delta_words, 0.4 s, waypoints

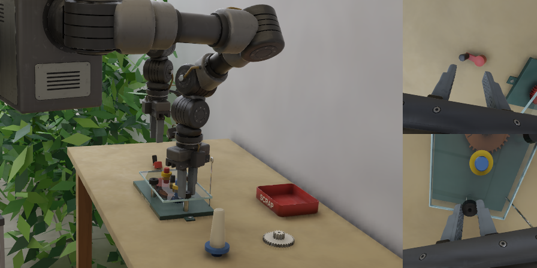R -10 561 1505, 0 100 0, 70 0 71, 23. L -114 527 1886, 0 100 -1, 40 -1 -92, 44. Base. Camera 627, 1 26 97, 100 -5 0

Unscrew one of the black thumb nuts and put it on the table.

R down 1 ccw 58 close 23 L right 0 B500500500
